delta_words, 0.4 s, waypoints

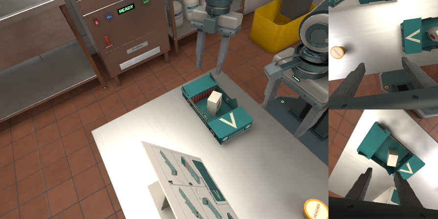R 73 493 522, -14 97 -22, 84 0 -54, 56. L 231 490 312, 0 100 0, -46 0 89, 93. Camera 692, -11 80 59, 99 14 0

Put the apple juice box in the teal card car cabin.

R left 1 up 3 away 2 tipaway 0 L near 1
